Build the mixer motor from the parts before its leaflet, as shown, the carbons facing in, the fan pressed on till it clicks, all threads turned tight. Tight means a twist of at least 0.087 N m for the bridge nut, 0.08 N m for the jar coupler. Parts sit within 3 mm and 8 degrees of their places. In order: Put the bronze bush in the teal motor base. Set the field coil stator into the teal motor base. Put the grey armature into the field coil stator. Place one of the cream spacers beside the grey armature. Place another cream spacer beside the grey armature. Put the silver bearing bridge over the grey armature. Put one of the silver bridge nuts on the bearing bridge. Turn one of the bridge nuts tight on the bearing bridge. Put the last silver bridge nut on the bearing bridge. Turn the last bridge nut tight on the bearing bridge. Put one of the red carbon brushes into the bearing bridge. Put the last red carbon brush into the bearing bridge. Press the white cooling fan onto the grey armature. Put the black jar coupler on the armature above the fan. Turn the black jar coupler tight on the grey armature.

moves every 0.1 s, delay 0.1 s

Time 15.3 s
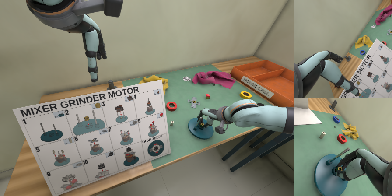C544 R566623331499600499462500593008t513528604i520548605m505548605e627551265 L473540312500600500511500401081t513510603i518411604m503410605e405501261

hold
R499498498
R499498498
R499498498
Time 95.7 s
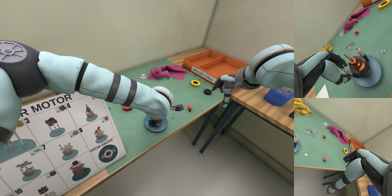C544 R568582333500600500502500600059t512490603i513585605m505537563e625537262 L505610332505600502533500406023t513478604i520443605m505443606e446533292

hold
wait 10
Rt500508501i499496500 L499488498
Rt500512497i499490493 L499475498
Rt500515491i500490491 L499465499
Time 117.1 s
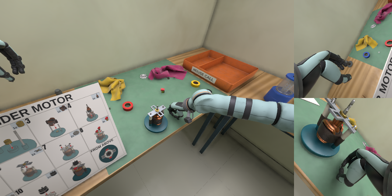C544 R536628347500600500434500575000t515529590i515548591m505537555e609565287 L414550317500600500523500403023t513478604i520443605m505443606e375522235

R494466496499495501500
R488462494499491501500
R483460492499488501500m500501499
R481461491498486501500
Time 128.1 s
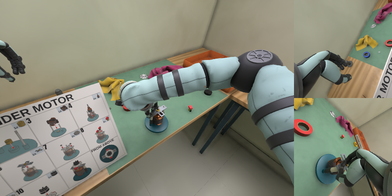C544 R508609333517598490549500587001t515528590i516545591m505538553e559540306 L414551317500600500523500403023t513478604i520443605m505443606e376522235

hold
Rt500506498i501495498
Rt500502499i500498499
Rt500499500i500501500
Rt500499500i500501500
Rt500498500i500502500
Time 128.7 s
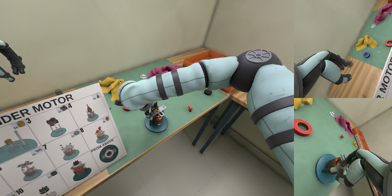C544 R508609333517598490549500587004t514526590i516547591m505538553e558539306 L414550317500600500523500403023t513478604i520443605m505443606e376522235

Rt500497500i500502500
Rt500494501i499507500m500500501
Rt500496500i499509500m500499504
Rt500499500i498509500m500500505
Rt500502500i499507500m500500505
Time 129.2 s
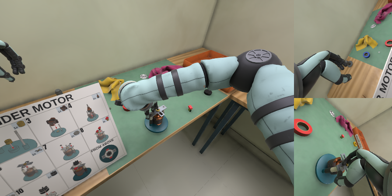C544 R508609333517598490549500587012t514521590i515555591m505537556e558539306 L414550317500600500523500403023t513478604i520443605m505443606e376522235

R501499499500497500500i499504500m500500505
R501499499500483500500m500499504
R501499500500467500500i500499501m500499504
R502498500500458501500i500497501m500500502
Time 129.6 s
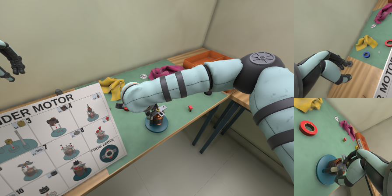C544 R508609333519598493532500595012t514523591i514559591m505536561e561541306 L414551317500600500523500403023t513478604i520443605m505443606e376522235

R501498499500452501500
R501499499500448500500i500497500
R500499499500446500500
R500499499500445501500
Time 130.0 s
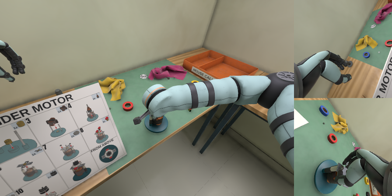C544 R507609333518598509450501587010t514524591i514556592m505537563e585554303 L414550317500600500523500403023t513478604i520443605m505443606e376522235

R500499499500444502500
R501498499500446502500
R501498499500450501500
R500498500500455501500
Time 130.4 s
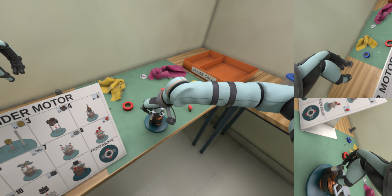C544 R506609333508598519405502532010t514524591i514556592m505537563e595556299 L414550317500600500523500403023t513478604i520443605m505443606e375522235

R499498500500461502500
R499498499500477502500i500499499
hold
hold
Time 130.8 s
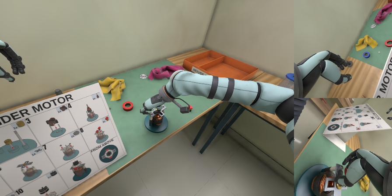C544 R506609334497598520401500486010t514524591i514555592m505537563e595559298 L414550317500600500523500403023t513478604i520443605m505443606e376522235

R501499498
Rt500502500i500497500
Rt500504500i500495500
hold
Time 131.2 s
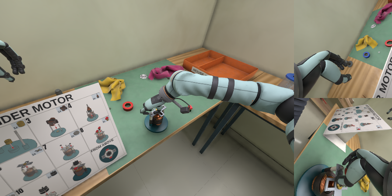C544 R506609333497598520401500486007t514525591i515553592m505537563e595559298 L414550317500600500523500403023t513478604i520443605m505443606e376522235

Rt500503500i500495500
R500499499500499500500t500502500i500495500
Rt500498500i501495500
Rt500497500i501495500
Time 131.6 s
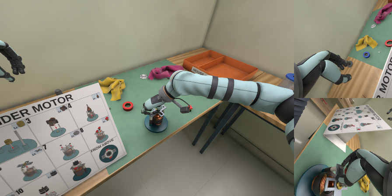C544 R506609334497598520401500485003t514527591i515548592m505537563e595559298 L414550317500600500523500403023t513478604i520443605m505443606e376522235

Rt500500499i500499499
Rt500504498i500497498m500500499
Rt501507497i501495497m500500497
R502498499500503500500t501508497i501494497
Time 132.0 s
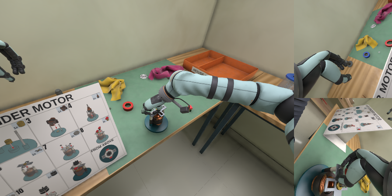C544 R506609333497598520401500485001t515527590i516546591m505537562e595559298 L414550317500600500523500403023t513478604i520443605m505443606e376522235

R502498499500515500500m500500497
R501499499500527500500t501507497i502493496m500500497
R501498499500535500500
R502499499500540500500m500500497
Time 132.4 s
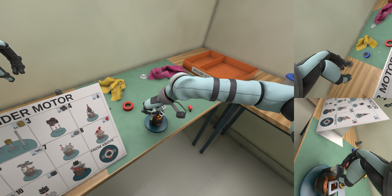C544 R506609334503598519401501514000t514529590i517546591m505537558e596556298 L414550317500600500523500403023t513478604i520443605m505443606e376522235

R502499499500543500500i499493497
R502499499501545500500
R502499499501548500500m500500498
R502499499501548500500
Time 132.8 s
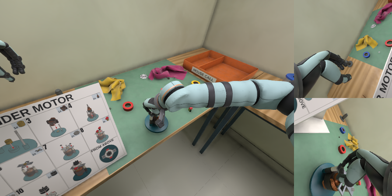C544 R507609334516598511439501579000t514529590i516546591m506537555e588553302 L414551317500600500523500403023t513478604i520443605m505443606e376522235

R502499499501547500500
R502499498501547500500m500501498
R502499498500545499500
R502499498500542499500
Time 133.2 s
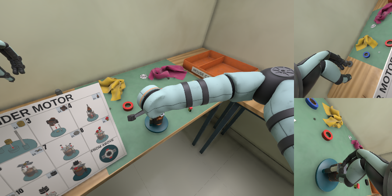C544 R508609333519598499505501600001t515528590i516545591m506538553e571547306 L414551317500600500523500403023t513478604i520443605m505443606e376522235

R501498498500538499500
R501498498500532499500
R502498499501519499500
hold
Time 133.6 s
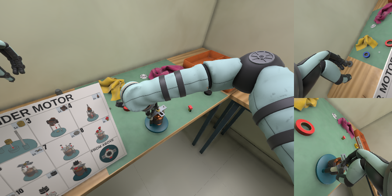C544 R508609333517598491548500587001t515528590i516545591m506538553e559540306 L414551317500600500523500403023t513478604i520443605m505443606e376522235

R501499499500501500500
hold
Rt501506498i501495498
Rt500502499i500498499
Rt500499500i500501500
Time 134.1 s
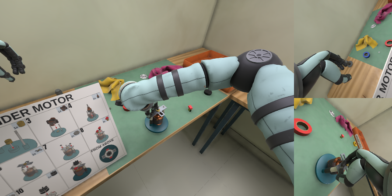C544 R508609333517598490549500587001t514528590i516545591m506538553e558539306 L414550317500600500523500403023t513478604i520443605m505443606e376522235

Rt500499500
Rt500498500i500502500
Rt500497500i499503500
Rt500494501i499508500m500500501
Rt500496500i499509500m500499505
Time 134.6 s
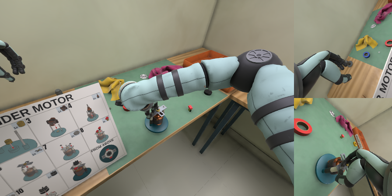C544 R508609333517598490549500587008t514523590i515549591m506538553e558539306 L414550317500600500523500403023t513478604i520443605m505443606e376522235

Rt500498500i499509501m500498506
Rt500502500i499507501m500499506
R501498499500497500500m500500505
R501498499500484500500m500501504
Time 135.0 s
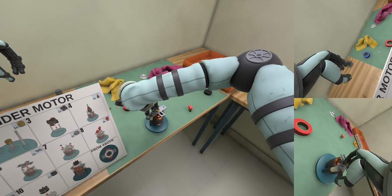C544 R508609333518598491548500588012t514523591i514559591m506536560e559540306 L414550317500600500523500403023t513478604i520443605m505443606e376522235

R501499500500470500500i500500501m500500503
R502499500500461501500i500497500m500500502
R501498499500455501500i500496500
R501498499500452500500m500501500
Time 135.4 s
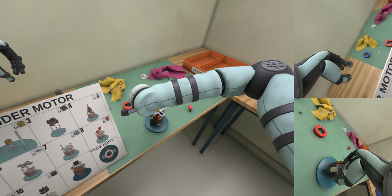C544 R508609333520598501493500600011t514523591i514557592m506536563e574548306 L414550317500600500523500403023t513478604i520443605m505443606e376522235

R500499499500450500500i500498500
R500499499500448501500
R501499499500448501500
R501499499500450501500
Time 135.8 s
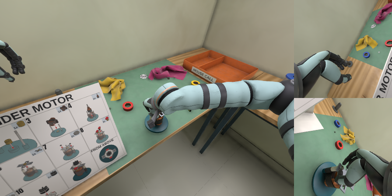C544 R507609333516598513432501573010t514524591i514555592m506537563e588555302 L414550317500600500523500403023t513478604i520443605m505443606e376522235

R500498499500453502500
R500498500500458502500
R500499500500464501500
R500499499500479501500
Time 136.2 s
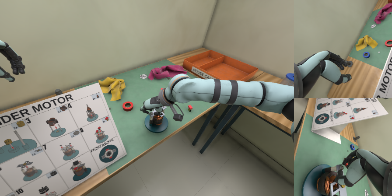C544 R506609333503598520401501513010t514524591i514556592m506537563e596556298 L414550317500600500523500403023t513478604i520443605m505443606e376522235

R500498499500493501500
hold
hold
Rt500502500i500497500
Rt501504500i501495500
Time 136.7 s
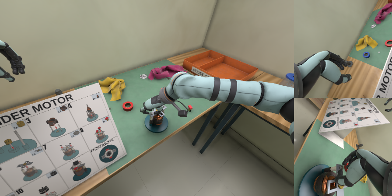C544 R506609333500598520400500501010t514524591i514555592m506537563e596558298 L414550317500600500523500403023t513478604i520443605m505443606e376522235

Ri501495500
Ri501495500
Rt500502500i501495500
Rt500502500i501495500
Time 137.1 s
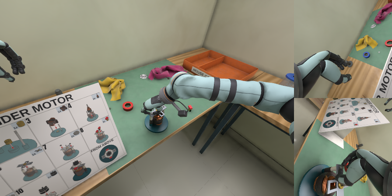C544 R506609333500598520400500501003t515527591i516549592m506537563e596558298 L414550317500600500523500403023t513478604i520443605m505443606e376522235

Rt500497500i500497500
Rt500500498i500498498m500500499
Rt500504497i500495497m500500497
Rt500507496i501493495
R501499499500502500500t500503499i501496498m500500497
R502499499500516500500t500501500i500497499m500500497
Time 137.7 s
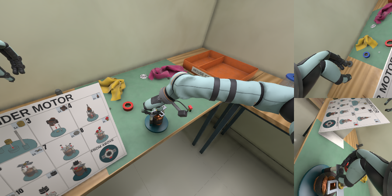C544 R506609333500598520400500501001t515528589i516546591m506537560e596558298 L414550317500600500523500403023t513478604i520443605m505443606e376522235

R502499499500530500500
R502499499500539500500t501502499i501497498m500500497
R502499499500545500500t501503499i501496498
R502499500500549501500t501504498i501495497m500500498
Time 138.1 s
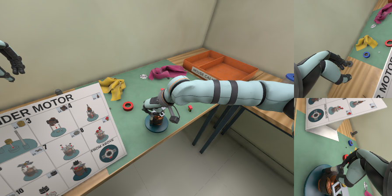C544 R507609333510598517412501548002t514528590i516547591m506537557e594554299 L414550317500600500523500403023t513478604i520443605m505443606e376522235

R501499500501551501500m500500498
R501499499501551500500t501505498i501494497m500500498
R501498499500551499500m500500498
R501498499500550499500t501507498i501493498m500501498
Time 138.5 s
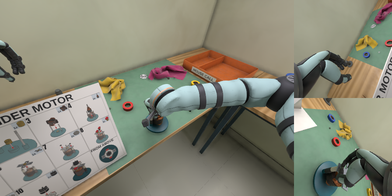C544 R507609333517598507461500592001t515528589i516546590m506537554e583552304 L414550317500600500523500403023t513478604i520443605m505443606e376522235

R501498498501547499500e453477507
R501498498501542499500
R501499499500536499500
R501499499500522499500
